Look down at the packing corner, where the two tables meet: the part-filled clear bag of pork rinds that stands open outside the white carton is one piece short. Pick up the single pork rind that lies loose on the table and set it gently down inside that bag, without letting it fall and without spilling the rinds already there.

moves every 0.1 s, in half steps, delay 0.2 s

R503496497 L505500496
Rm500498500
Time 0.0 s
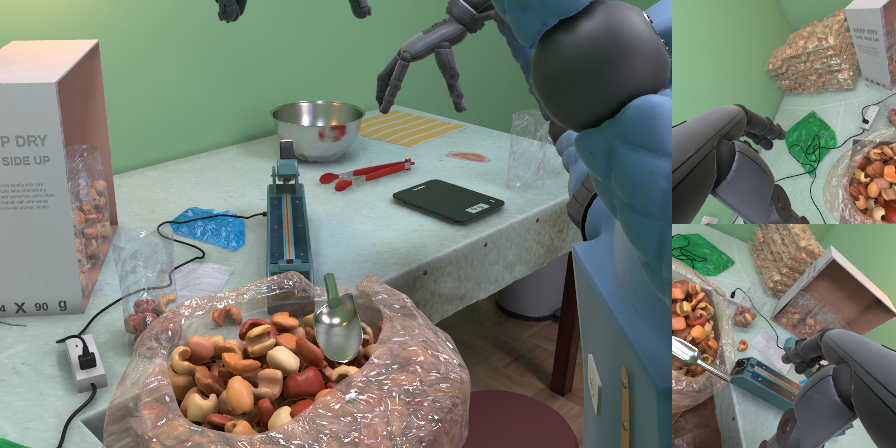C523 R535574547500600500400500504096t517487622i529606624m506607625r482607621e603587558 L491521435500600500600500496096t517513622i529394623m506393625r482393621e548525386

Rm500481499r501490501 L503498497
Rm500456486r504458495 L503498497
R502498499i500499500m500444464r505437468
Rm500458457r504448448
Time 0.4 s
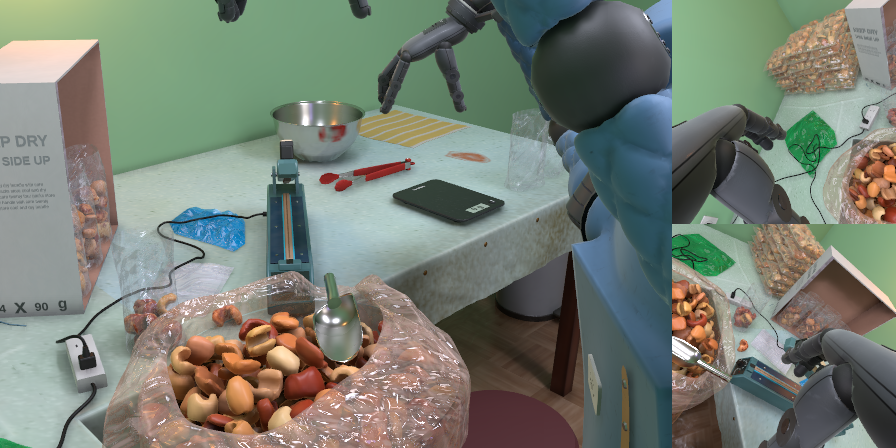C523 R535574547500600500400500504092t517487622i529606624m506586622r483592622e603587558 L491521435500600500600500496096t517513622i529394623m506393625r482393621e548526387

Rm500481468r501476454
Rr500496476
Rm500498493r500500492
Rm500500496
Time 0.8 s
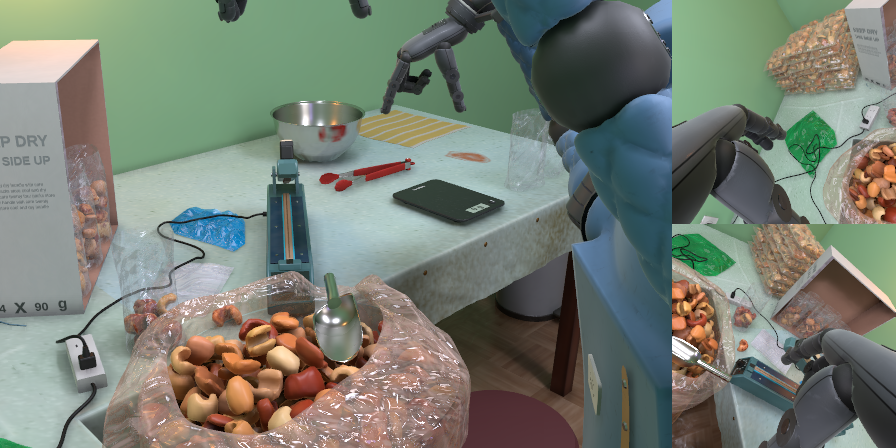C523 R535574547500600500400500504071t517487622i529605624m506544579r487540570e603587558 L491521435500600500600500496096t517513622i529394623m506393625r482393621e548526386

R501502497m500500497e489510500 L503506497e489510500
R499518498e475532502 L498522496e475530498
R497534497e464554503 L494542496e463550494
R497544497e464564503 L497550497499500498500e455558491
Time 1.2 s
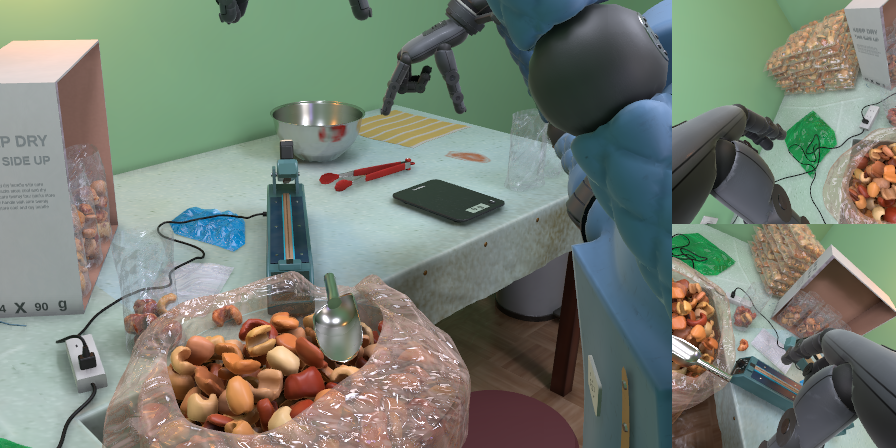C523 R535576547500600500400500504071t517487622i529605624m506544575r487540567e601591558 L491523435500600500600500496096t517513622i529394623m506393625r482393621e545528385

R501546497e480556500 L502548495e454550481
R506536498500500500500e497542499 L508538494e471536478
R509528496e500532500 L511528495501500502500e488528488
R507516497e491526500 L512514497e507524506
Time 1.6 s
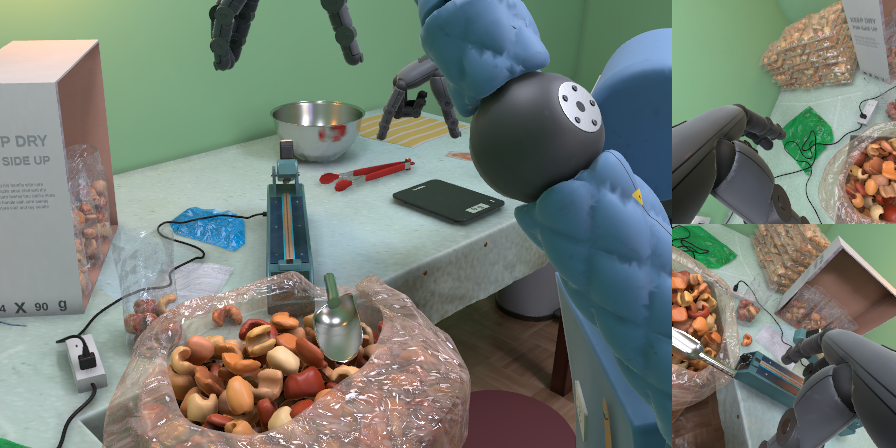C523 R534587547501600500400501504071t517487622i529605624m506544575r487540567e596603558 L490535435501600500600499496096t517513622i529394623m506393625r482393621e536539381

R506502499501500502500 L510504498e511512510
hold
hold
L502500495
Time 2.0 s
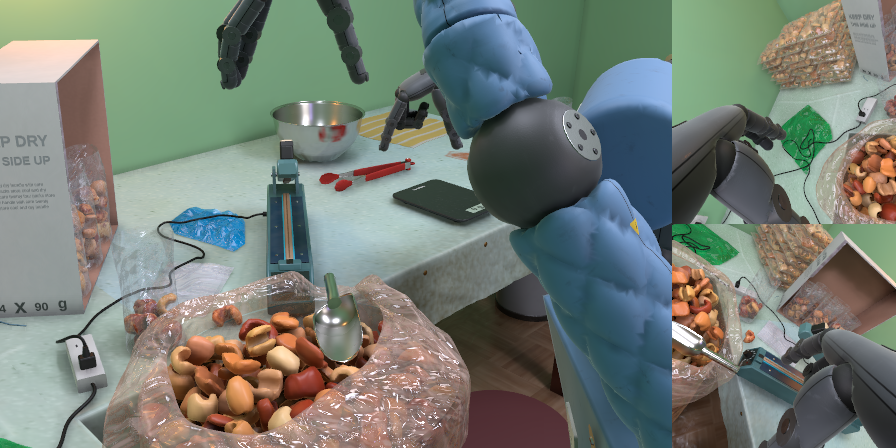C523 R535589547500600500400500504071t517487622i529605624m506544575r487540567e595607558 L491536435500600500600500496096t517513622i529394623m506393625r482393621e537541381

hold
R491500495500504500500t500505501i499490501 L501500497
R474504491500510500500t500510502i498485502
R452508490500518500500t500510501i499485501
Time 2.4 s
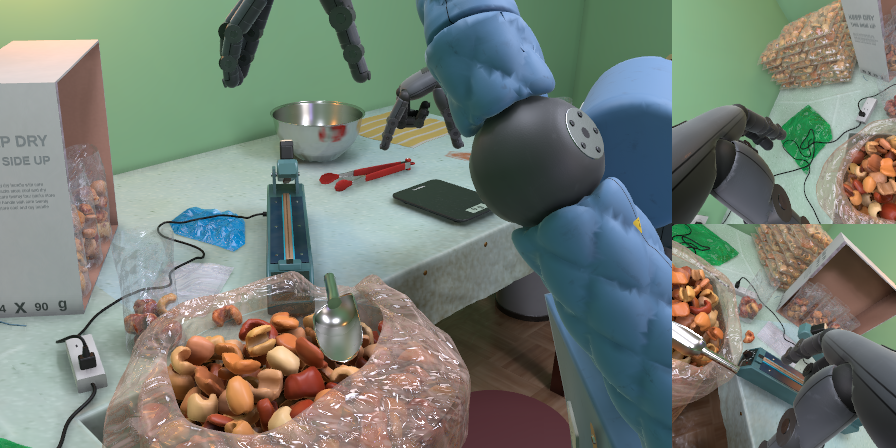C523 R534589547500600500400500505069t517488622i529602624m506544575r487540567e595606558 L491536435500600500600500496096t517513622i529394623m506393625r482393621e537541381

R431514486500528500500t500512500i499487500
R417518484500534500500t500512500i499489500
R410520483500536500500t500513500i500495500
R410520483501536502500t500507500i500496500
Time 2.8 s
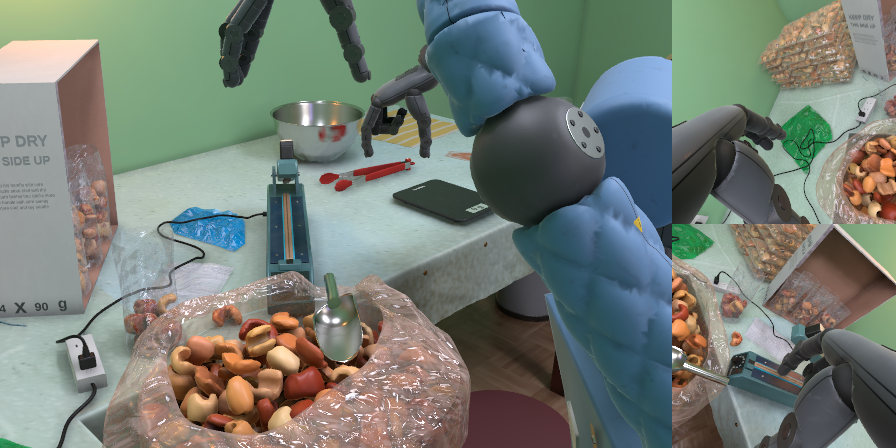C523 R519592545501600500403501525045t517503623i527584625m506544575r487540567e590602559 L491536435500600500600500496096t517513622i529394623m506393625r482393621e537541381

R410520483501538502500t500505500
R410520483501538502500t500504500i500498500
R410518483501536502500t500505500i500494499m500500499r500500499e425466489
R410518483501536502500t500499500i500499500m500500499e418468481
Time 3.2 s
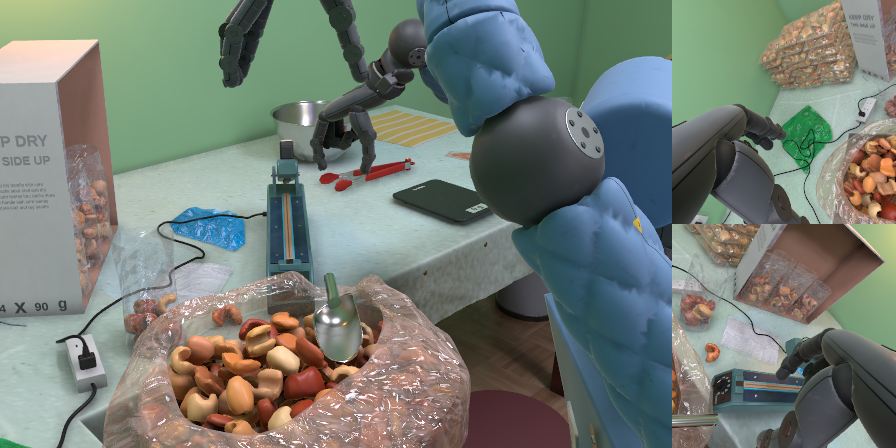C523 R499598541501600500414501551034t517511623i527580625m506544575r487540567e578593558 L491536435500600500600500496096t517513622i529394623m506393625r482393621e537541381

R407522482500536500500t500502500i500497500
R410520483501536502500t499500500i500503500m500500501
R410520483501538502500t500501500i500502500m500500501e417460460
R414520483501538502500e421456454
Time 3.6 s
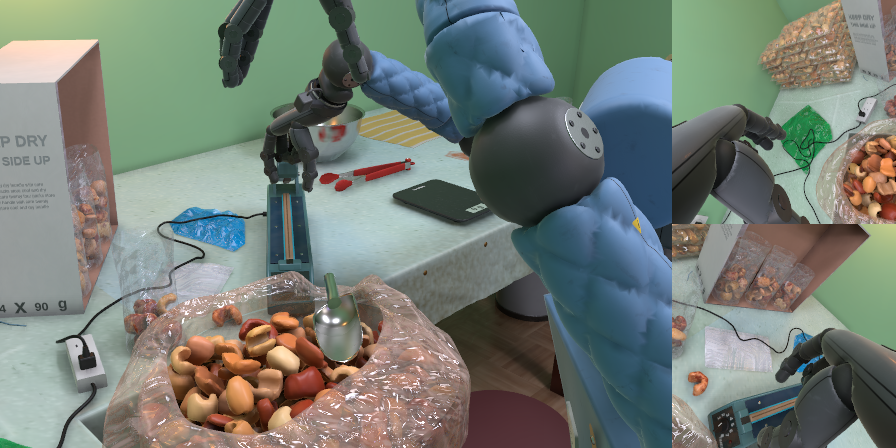C523 R478603538501600499431501572031t517513624i526577625m506544574r487540566e560586553 L491536435500600500600500496096t517513622i529394623m506393625r482393621e537541381

R426520484501536502500e428460450
R440526487501532502500e434474453
R451532493501528502500e443490459
R462542493501518502500e456498469
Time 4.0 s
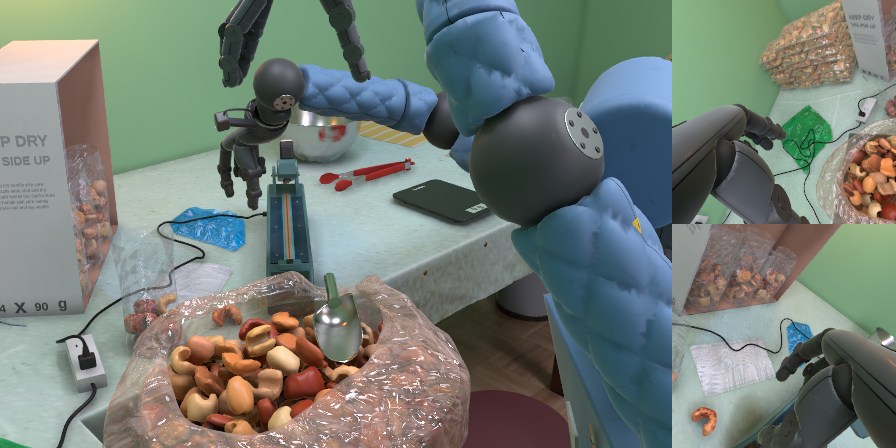C523 R461609535501600499454501589032t517513624i527579625m506544575r487540566e544578542 L491536435501600500600499496096t517513622i529394623m506393625r482393621e537541381

R473554494500508500500e472502480
R485564496e483512492
R495570498501500502500e491526504
R502572499e494530507
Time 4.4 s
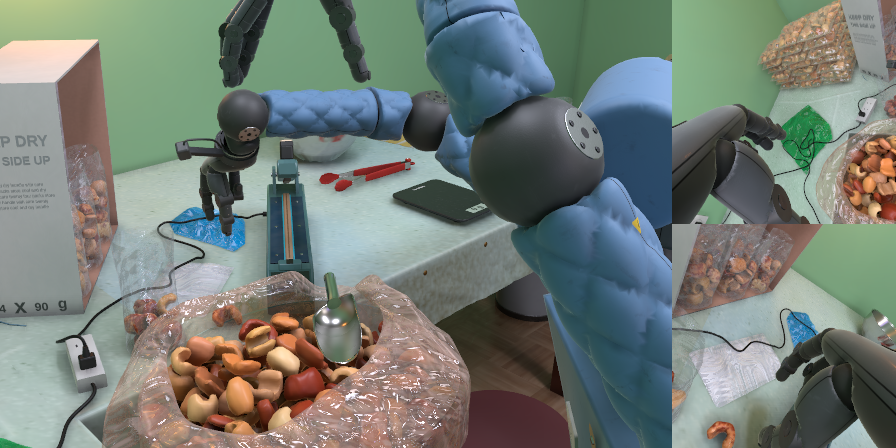C523 R454621534501600499462501592032t517513624i527579625m506544575r487540566e538578538 L491536435500600500600500496096t517513622i529394623m506393625r482393621e537541381

R508570499
R511570500e498518505
R511572500e496514502
R508564499
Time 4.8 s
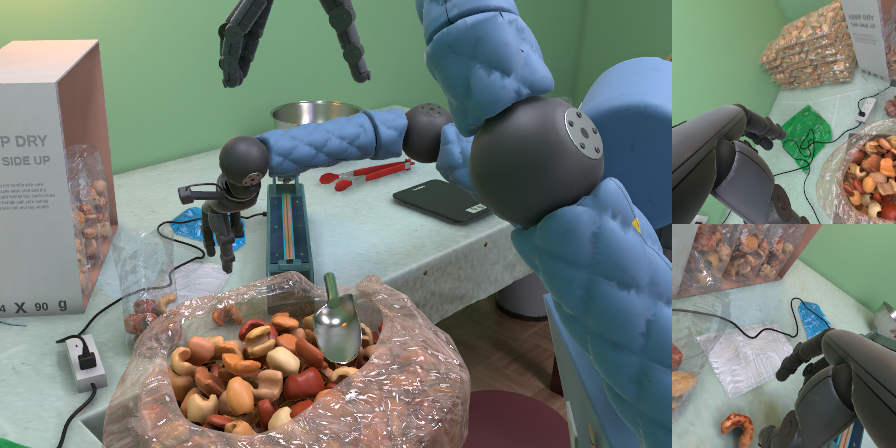C523 R455641535500600500462500592032t517513624i527579625m506544575r487540566e538584540 L491536435501600500600499496096t517513622i529394623m506393625r482393621e537541381

R508552499e492510497
R506536499e493500494
R504512498e493498494
Re494502496
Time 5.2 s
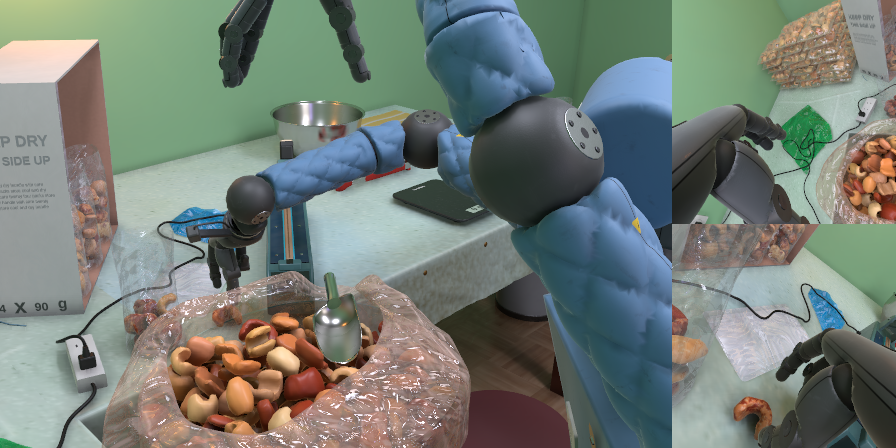C523 R456651535500600500462500592032t517513624i527579625m506544575r487540566e538585541 L491536435500600500600500496096t517513622i529394623m506393625r482393621e537541381

hold
hold
hold
hold
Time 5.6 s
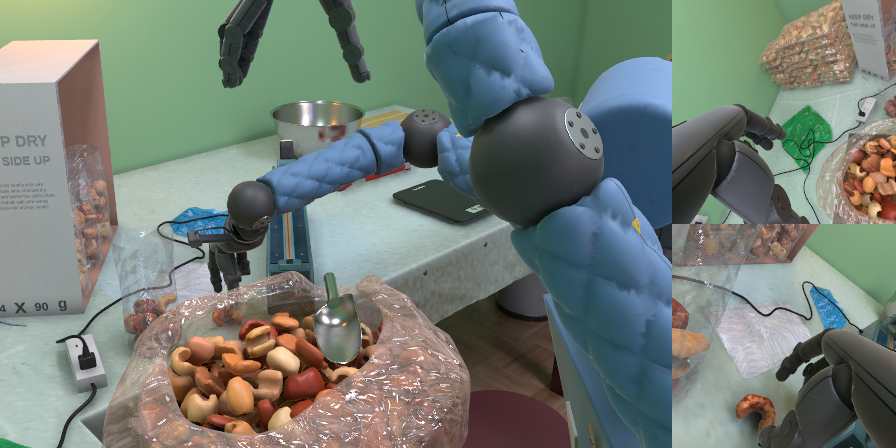C523 R456651535500600500462500592032t517513624i527579625m506544575r487540566e538585541 L491536435500600500600500496096t517513622i529394623m506393625r482393621e537541381

R503494497
R503492497
hold
hold
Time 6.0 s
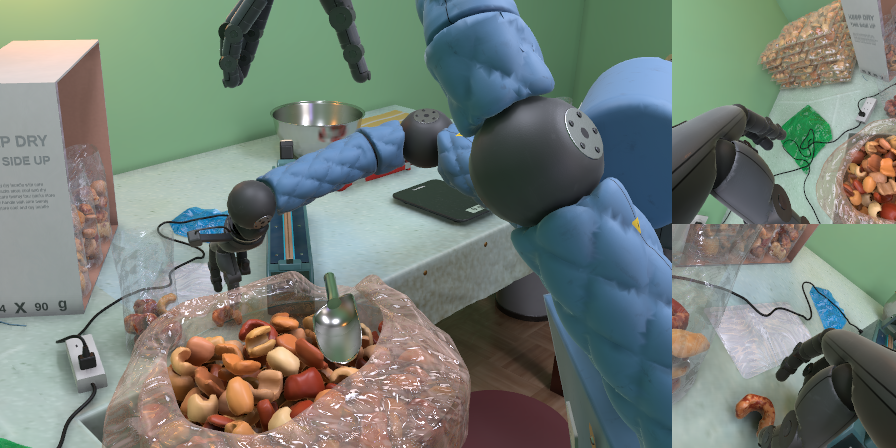C523 R456651534500600500462500592032t517513624i527579625m506544575r487540566e538585541 L491536435500600500600500496096t517513622i529394623m506393625r482393621e537541381

hold
hold
hold
hold
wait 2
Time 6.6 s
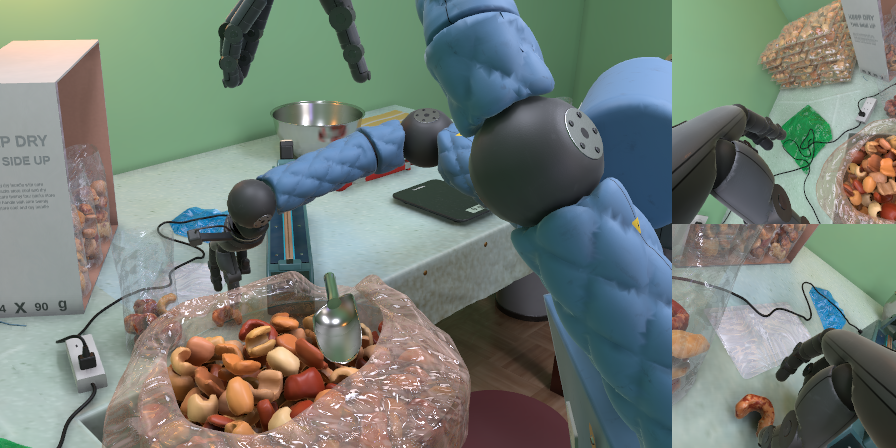C523 R456651534500600500462500592032t517513624i527579625m506544575r487540566e538585541 L491536435500600500600500496096t517513622i529394623m506393625r482393621e537541381

hold
R503508497t500504500i500496500
R505522496t500505500i500495500
R505526496t500505500
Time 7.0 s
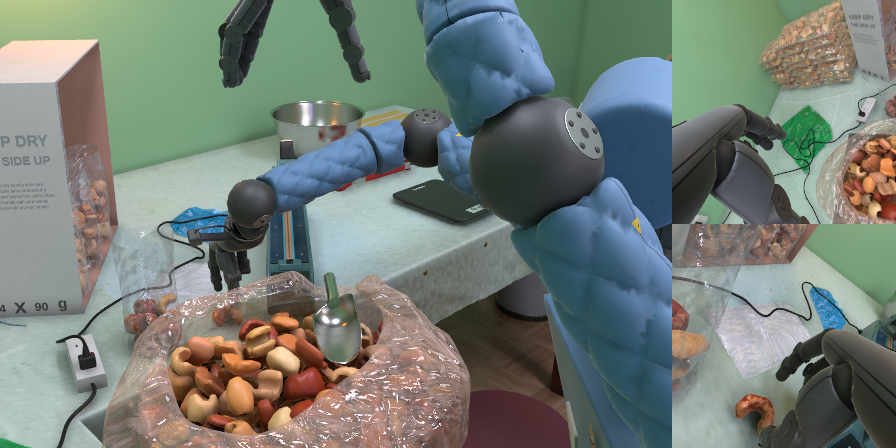C523 R456652534500600500462500592031t517514624i526579625m506544575r487540566e538585541 L491536435500600500600500496096t517513622i529394623m506393625r482393621e537541381

R505524496t500504500i500495500
R503520497t500504500i500495500e487500490
R503516497i500495500e489494490
R501506497t500504500i500495500
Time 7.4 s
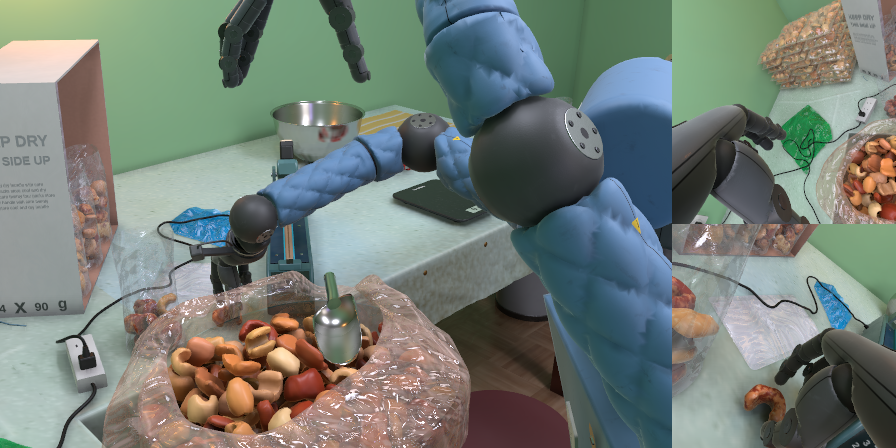C523 R456658534500600500461500592022t517519624i526572625m506544575r487540566e537586540 L491536435500600500600500496096t517513622i529394623m506393625r482393621e537541381

R502500499t500504500i500495500
Rt500504500i500501500
Rt500503499i500497499m500500499
Rt501505499i500494499m500500497r500500497
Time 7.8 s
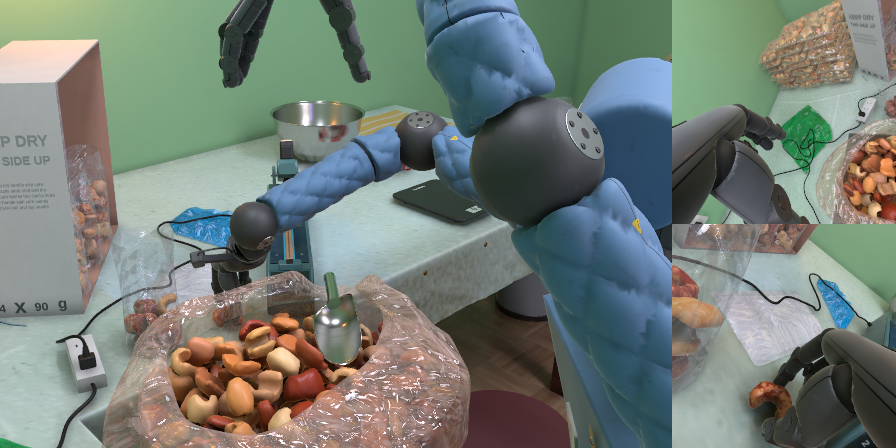C523 R456659534500600500462500592018t517522624i526569625m506544575r487540566e536586540 L491536435500600500600500496096t517513622i529394623m506393625r482393621e537541381

hold
Rt501505499i500493499m500500497r500500497
Rt501506499m500500497r500500497
Rm500500497r500500497
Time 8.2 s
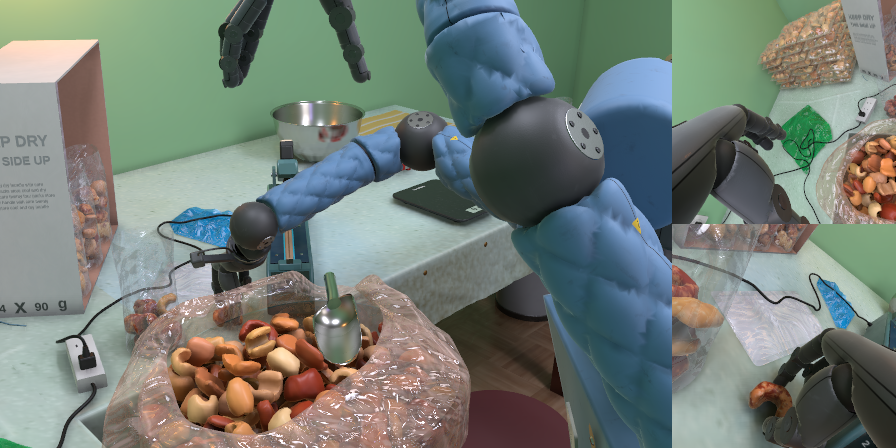C523 R456659534500600500462500592017t517523623i525568625m506544572r487540563e536586540 L491536435500600500600500496096t517513622i529394623m506393625r482393621e537541381

Rm500500497r500500497
Rm500500497r500501498
R500480500m500500497r500501498
R498458501502498499500
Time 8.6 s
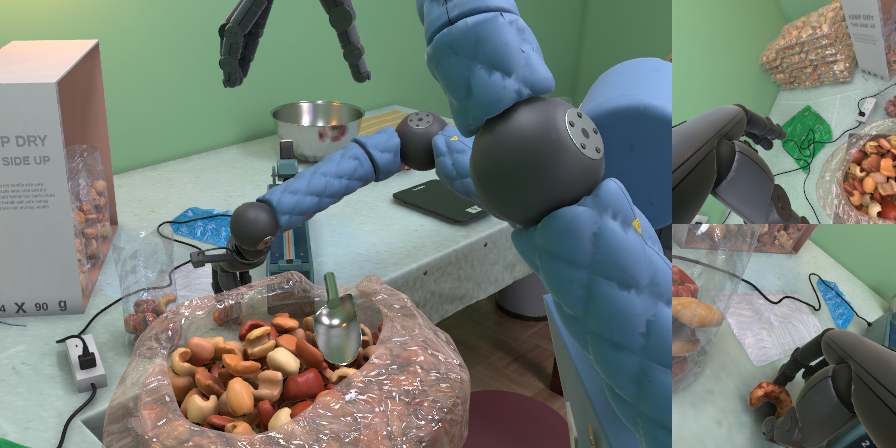C523 R456659534500600500462500592017t517523623i525568625m506544568r487540560e536586540 L491536435500600500600500496096t517513622i529394623m506393625r482393621e537541381

R498440501503494501500
R500428500501488502500m500500498r500501499
R502412499500480500500
R502396499500474500500
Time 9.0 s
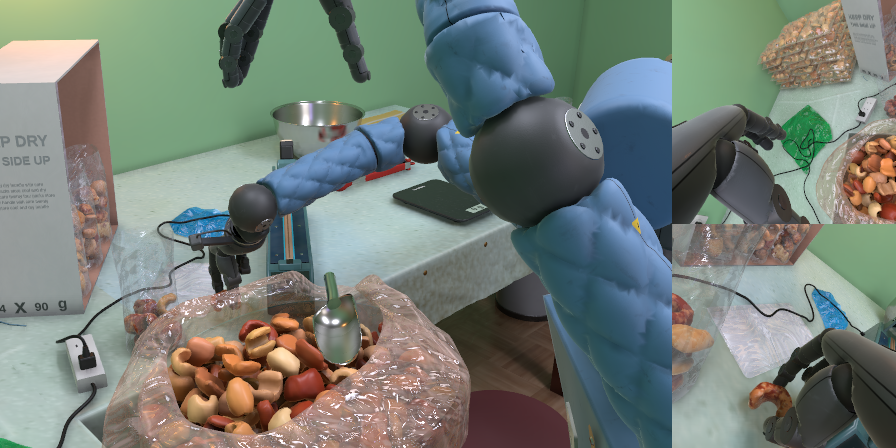C523 R455648534500600501457499590017t517523623i525568625m506544566r487541559e539582540 L491536435500600500600500496096t517513622i529394623m506393625r482393621e537541381

R502388499500472500500
R502388499499472498500
R499388498500472500500e513478499
R494390496500470500500
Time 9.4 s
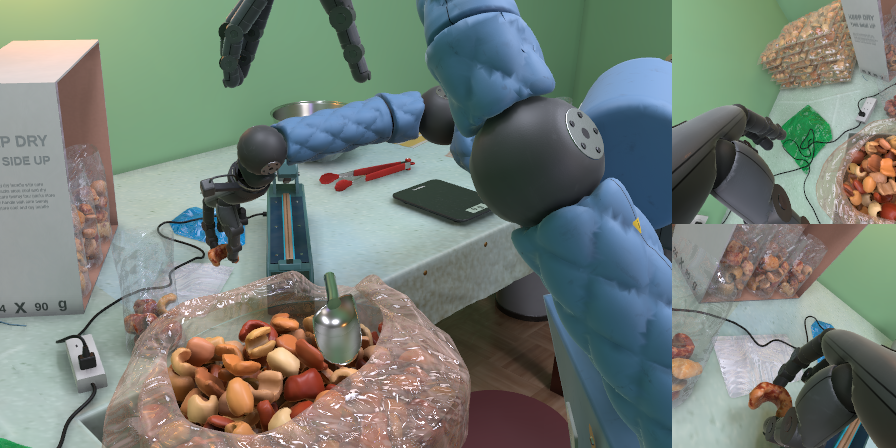C523 R455625535500600500439500579017t517523623i525568625m506544565r487542558e546574542 L491536435500600500600500496096t517513622i529394623m506393625r482393621e537541381

R481410486500468500500
R467436473500468500500
R452464464500466500500
R441484460501466502500
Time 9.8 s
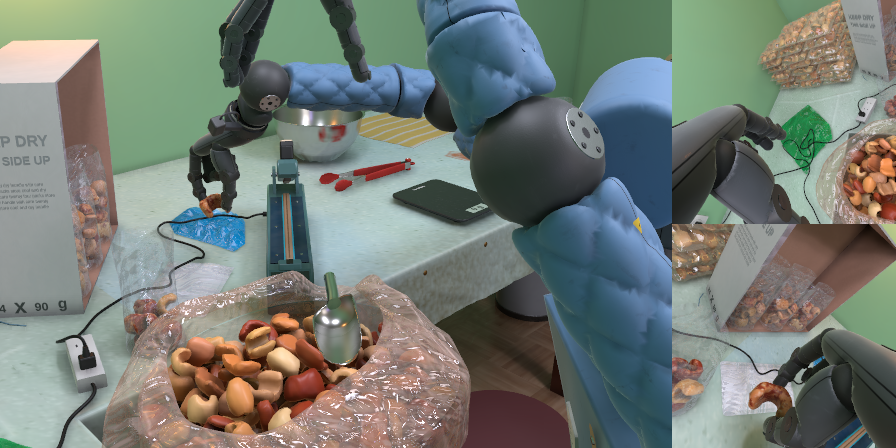C523 R451606532500600500422500563017t517523623i525568625m506544565r487542558e546570540 L491536435500600500600500496096t517513622i529394623m506393625r482393621e537541381

R437494455501468502500
R436498454501468502500
R439498455501466502500
R442500457500468500500
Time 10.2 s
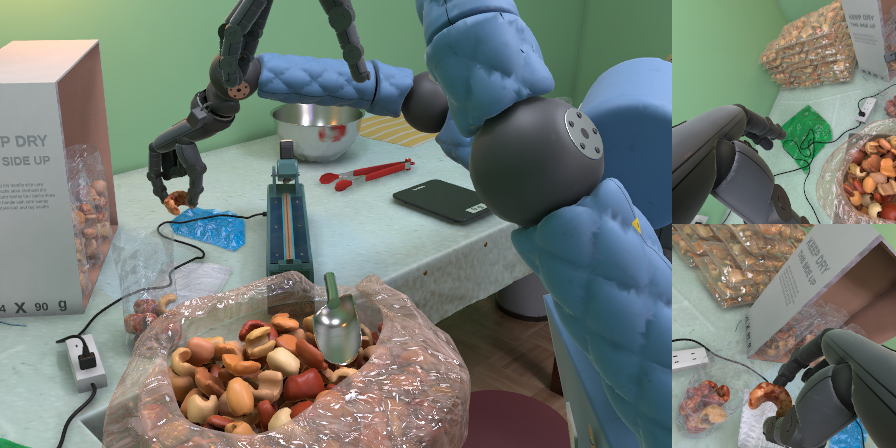C523 R437604523500600500409500541017t517523623i525568625m506544565r487542558e535569531 L491536435500600500600500496096t517513622i529394623m506393625r482393621e537541381

R458506468500478500500
R477512482501488502500
R492510492
hold
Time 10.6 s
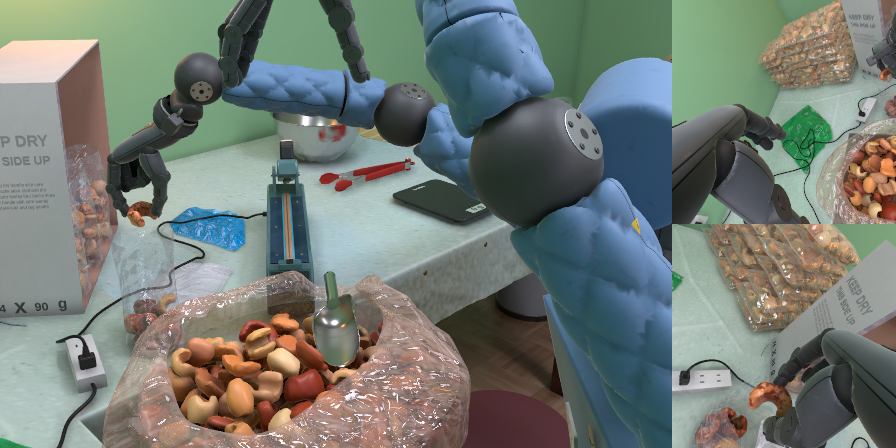C523 R427606516500600500403500524017t517523623i525568625m506544565r487542558e527572524 L491536435500600500600500496096t517513622i529394623m506393625r482393621e537541381

hold
hold
hold
hold
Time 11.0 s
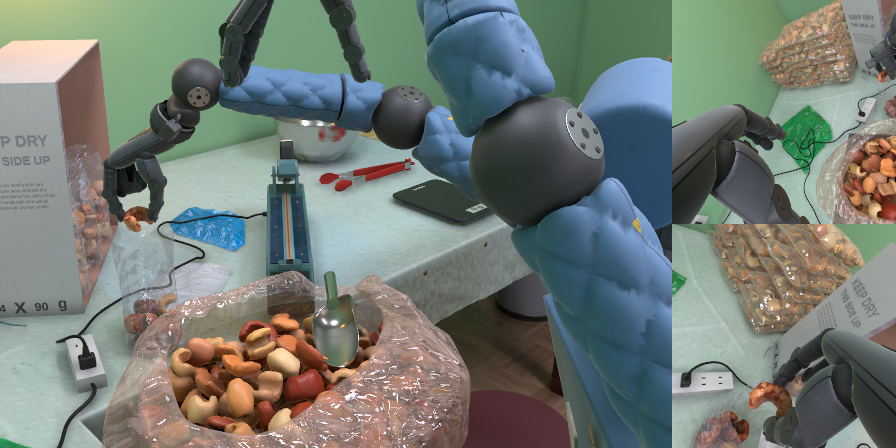C523 R426607516500600500403500524017t517523623i525568625m506544565r487542558e527572523 L491536435500600500600500496096t517513622i529394623m506393625r482393621e537541381

hold
R506498498
hold
R504496498
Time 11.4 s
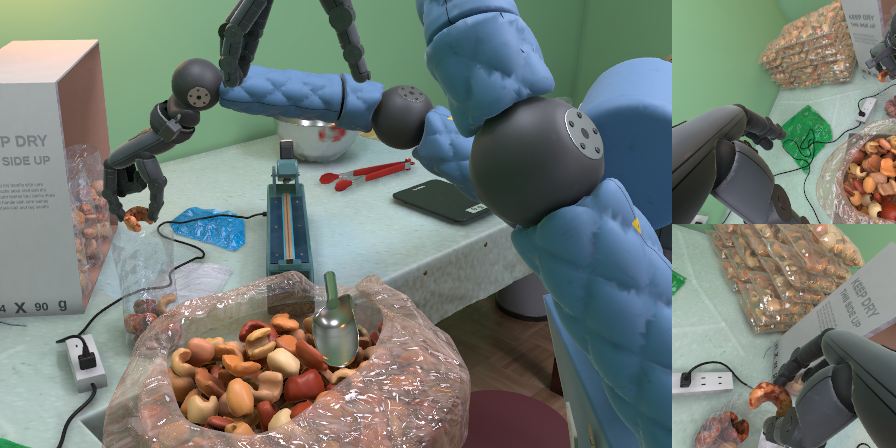C523 R426607516500600500403500524017t517523623i525568625m506544565r487542558e527572524 L491536435500600500600500496096t517513622i529394623m506393625r482393621e537541381

hold
hold
hold
hold
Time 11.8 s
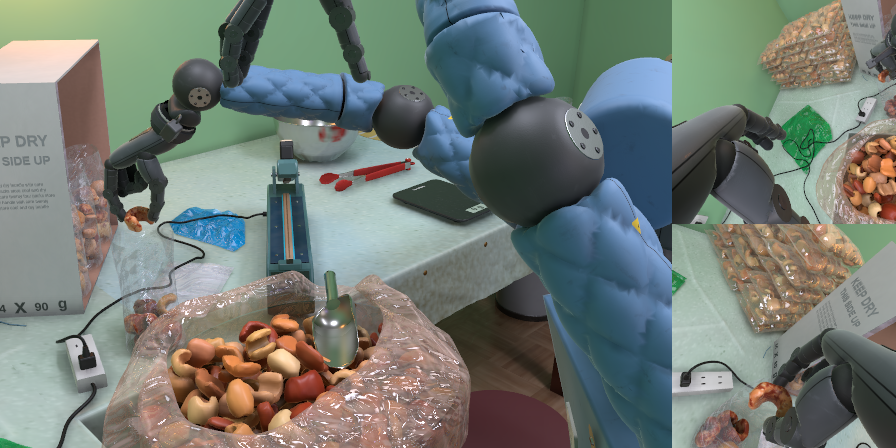C523 R426607516500600500403500524017t517523623i525568625m506544565r487542558e527572524 L491536435500600500600500496096t517513622i529394623m506393625r482393621e537541381

hold
hold
hold
R505514496
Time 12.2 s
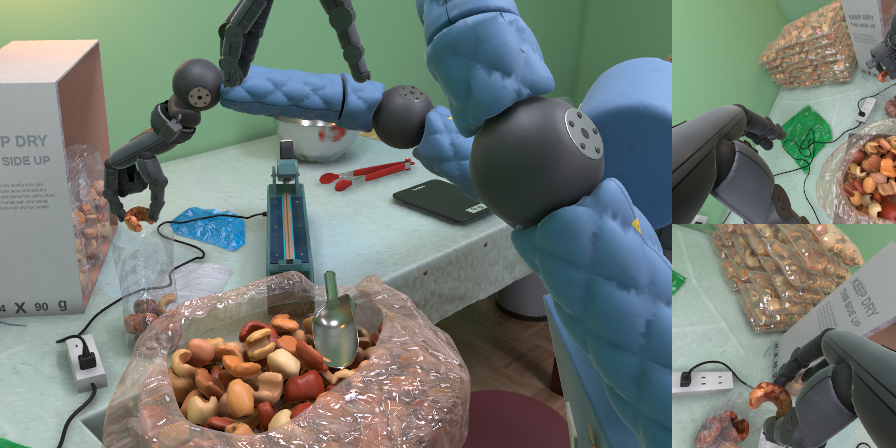C523 R426607516500600500403500524017t517523623i525568625m506544565r487542558e527572524 L491536435500600500600500496096t517513622i529394623m506393625r482393621e537541381

R504532494
R502542495
R501542493
R502540490500498500500
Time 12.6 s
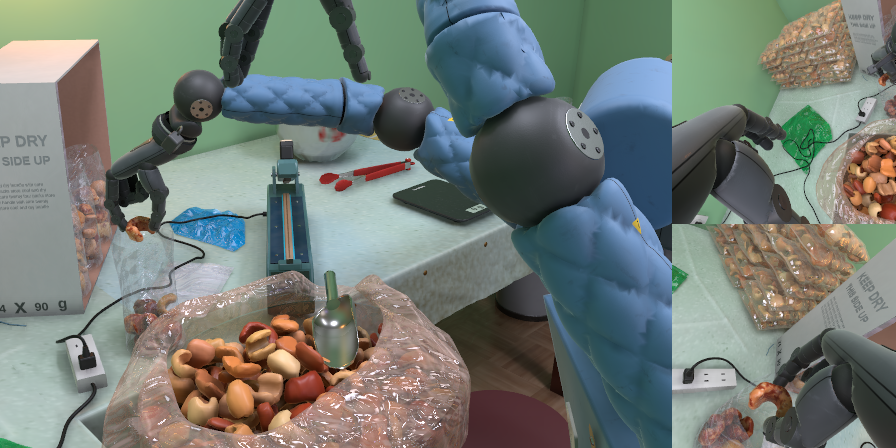C523 R426613515500600500403500524017t517523623i525568625m506544565r487542558e527574526 L491536435500600500600500496096t517513622i529394623m506393625r482393621e537541381

R502538490e489526500
R500538491500500500500
R499536494
R499534498
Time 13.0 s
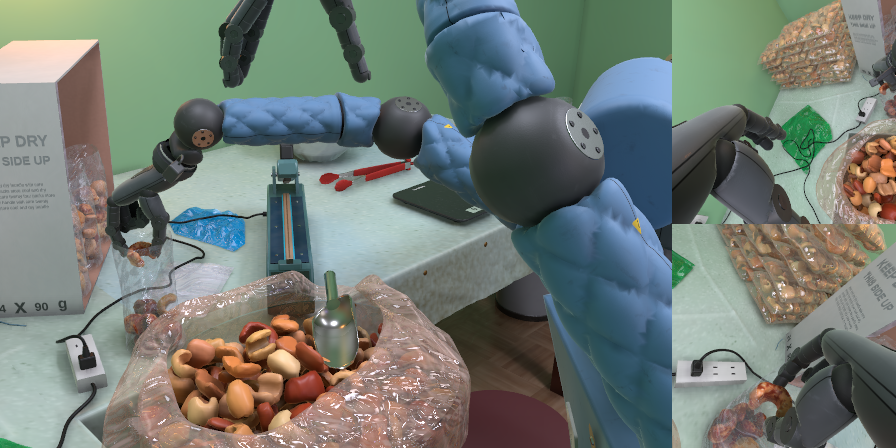C523 R426623514500600500403500523017t517523623i525568625m506544565r487542558e527578527 L491536435500600500600500496096t517513622i529394623m506393625r482393621e537541381

R500532500
R503530501
R503526501
R503524503
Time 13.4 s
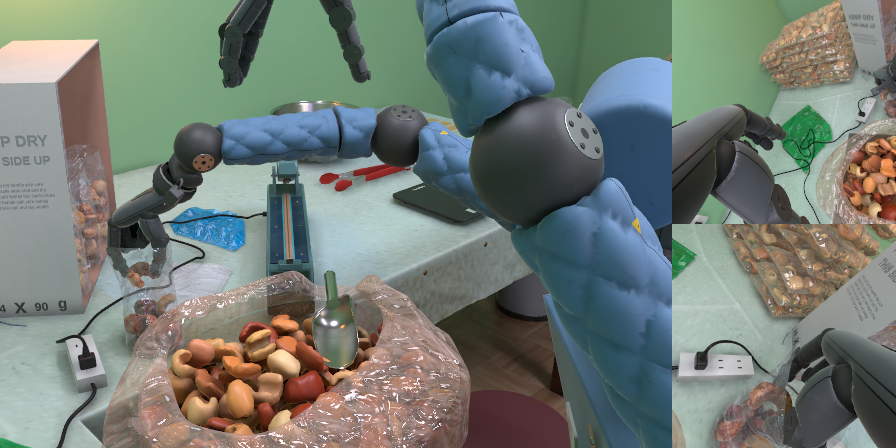C523 R426631514500600500403500523017t517523623i525568625m506544565r487542558e526581528 L491536435500600500600500496096t517513622i529394623m506393625r482393621e537541381

R504526505
R504526505
R506524504
R505524502
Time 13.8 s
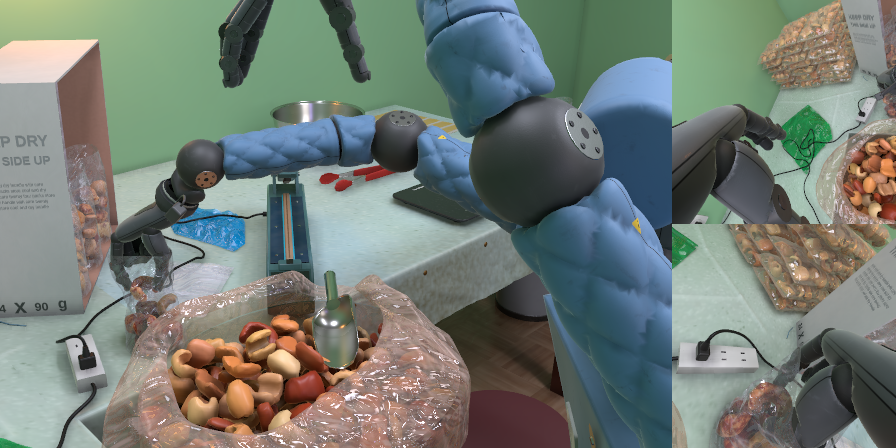C523 R426637515500600500403500523017t517523623i525568625m506544565r487542558e526583529 L491536435500600500600500496096t517513622i529394623m506393625r482393621e537541381

R505522502
R503512501
hold
hold
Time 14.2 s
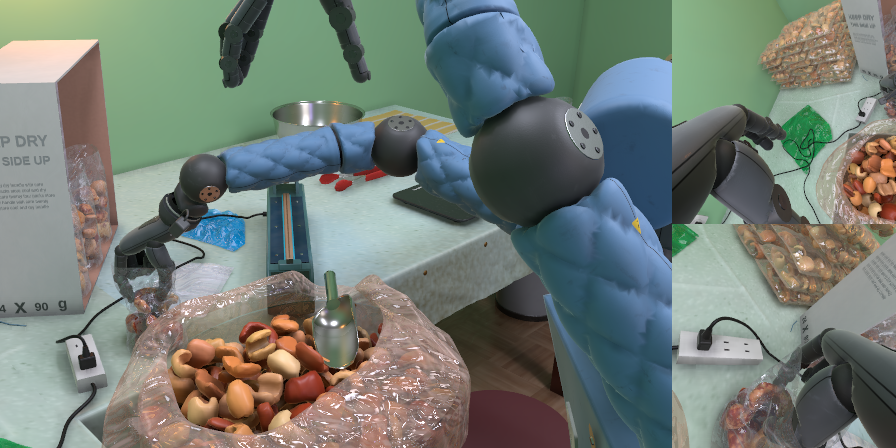C523 R426642516500600500403500523017t516523623i525568625m506544565r487542558e526585530 L491536435500600500600500496096t517513622i529394623m506393625r482393621e537541381

hold
hold
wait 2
R501496497
hold
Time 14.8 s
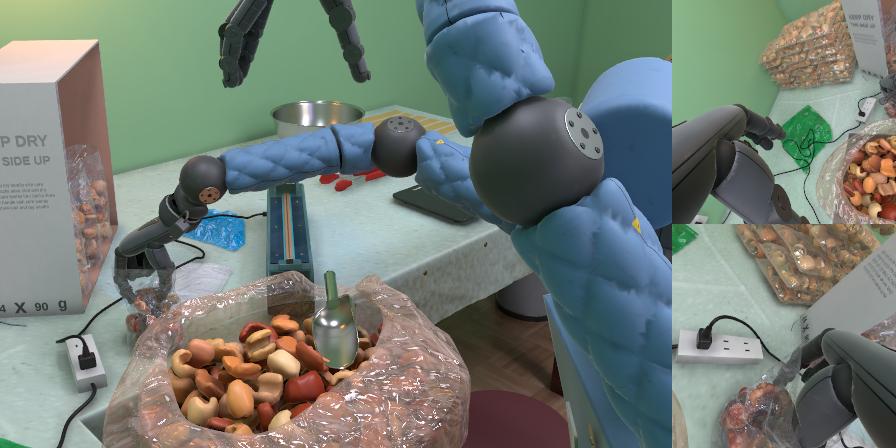C523 R426642516500600500403500523017t516523623i525568625m506544565r487542558e526585530 L491536435500600500600500496096t517513622i529394623m506393625r482393621e537541381

R503496497
hold
hold
Rt501507499i500493498
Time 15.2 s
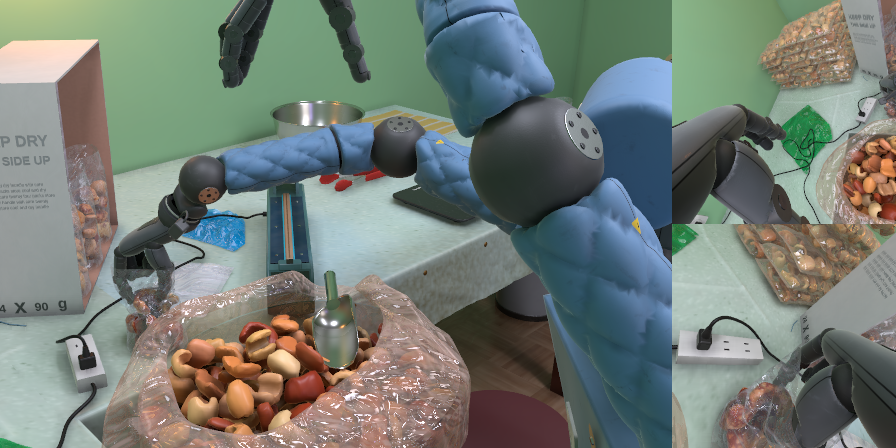C523 R426642516500600500403500523017t516523623i525568625m506544565r487542558e526585530 L491536435500600500600500496096t517513622i529394623m506393625r482393621e537541381

Rt501505499i500495498m500500501r500500501
Rt501501500i500500499m500500505r500499504
Rt501496500i501506500m500499508r500498507
Rt501495500i501507500m500499508r500498507
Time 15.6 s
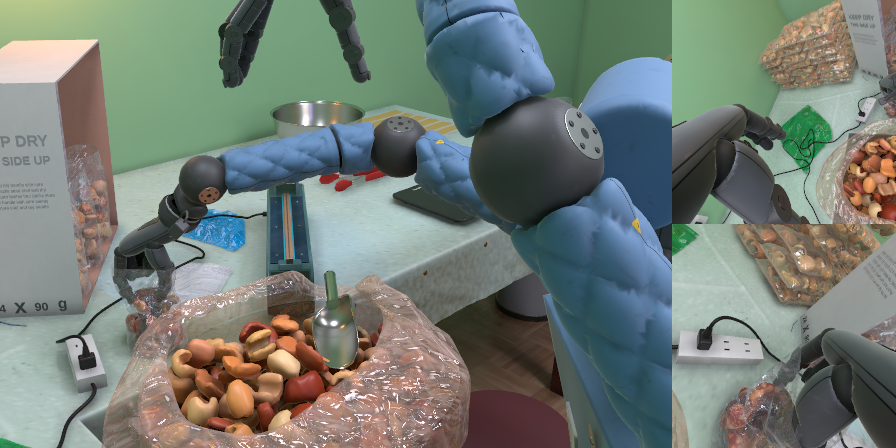C523 R426642516500600500403500523017t516523623i525568625m506544565r487542558e526585530 L491536435500600500600500496096t517513622i529394623m506393625r482393621e537541381

Rt500495500i500506500m500500506r500499506
Rt500495500i501505500m500501503r500500505
hold
Rt500496500i500504501
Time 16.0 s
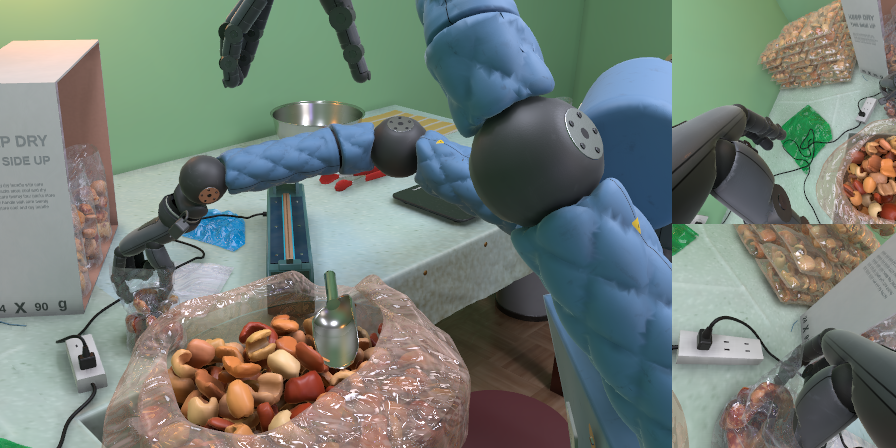C523 R426642516500600500403500523022t517520623i526573624m506543574r487540566e526585530 L491536435500600500600500496096t517513622i529394623m506393625r482393621e537541381

Rr500501501
R503492497
R503484497t500496500r500501500
R503478497
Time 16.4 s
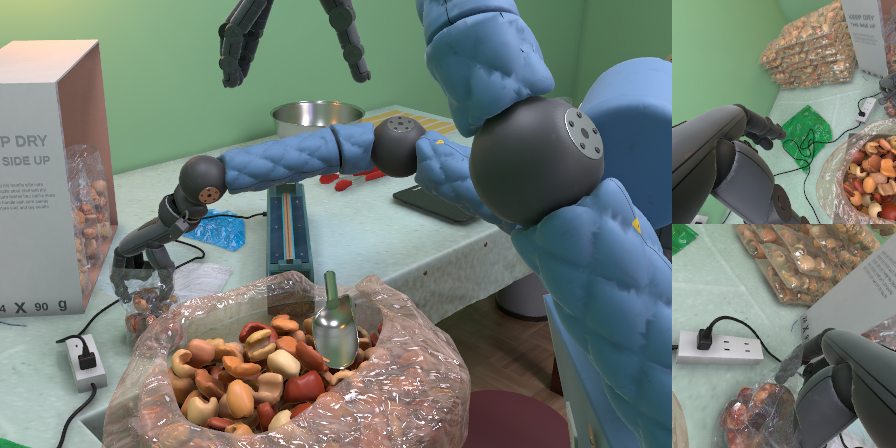C523 R426642516500600500403500523025t517518623i526576625m506544575r487540568e526585530 L491536435500600500600500496096t517513622i529394623m506393625r482393621e537541381

R502480499i500501500
hold
Ri500500499r500500499
Rt501498501
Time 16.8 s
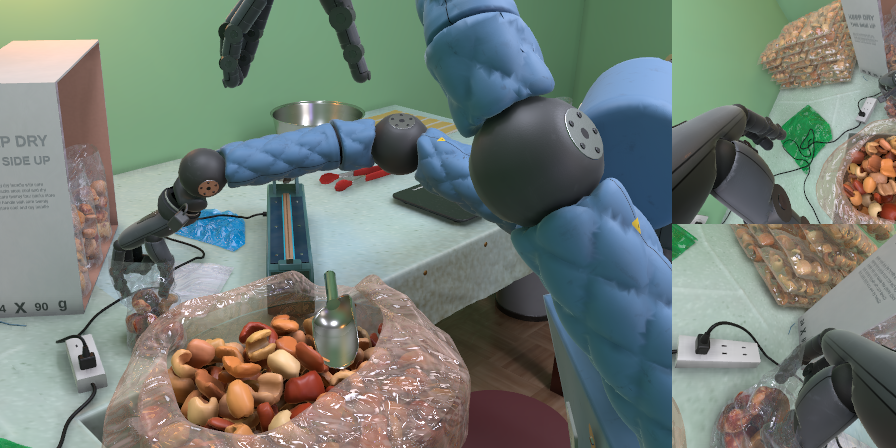C523 R426639516500600500403500523027t516517623i526576625m506544575r487540568e526584530 L491536435500600500600500496096t517513622i529394623m506393625r482393621e537541381

Rt501499501
hold
Rt500503500i500498501
R503494497t500509499i499492500
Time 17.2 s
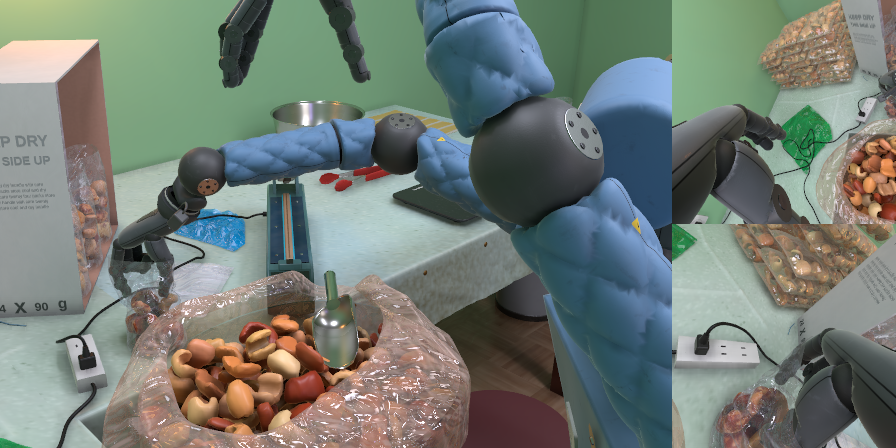C523 R426639516500600500403500523026t517516624i526575624m506544575r487540567e526584530 L491536435500600500600500496096t517513622i529394623m506393625r482393621e537541381

Rt500514499i499489500
R504492498t500507500i499493500
R504490498t500504499i500496499m500500499r500500499
R504488498t500507498i499492498m500500497r500500497
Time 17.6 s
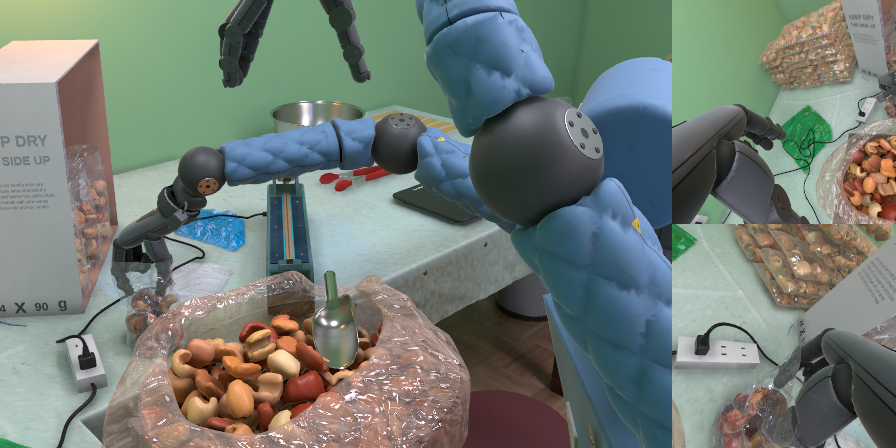C523 R426638516500600500403500523010t517528624i525565625m506544575r487540567e527584529 L491536435500600500600500496096t517513622i529394623m506393625r482393621e537541381

R501486497t501510497i499490497
R501486497t500499501i500501501m500500501r500500501
R504486498t499497502i500504502
R504490498t500498501i500502501m500500501r500500501
